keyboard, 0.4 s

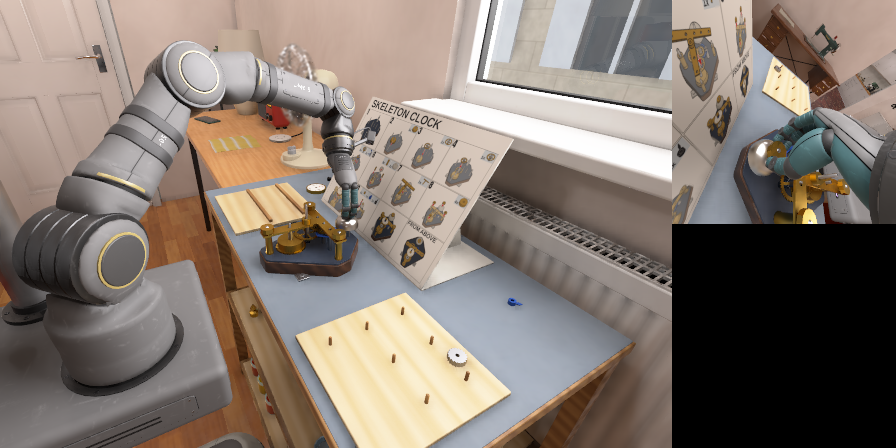R 26 337 644, 0 100 0, 12 0 -99, 18, tips 14 23 104, 21 54 105, 5 54 105. Base. Camera 428, 0 50 87, 100 -1 0

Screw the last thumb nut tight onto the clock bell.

> d1 s1 q7 z4 thumb 0 -10 0 index 2 9 1 middle 0 7 1
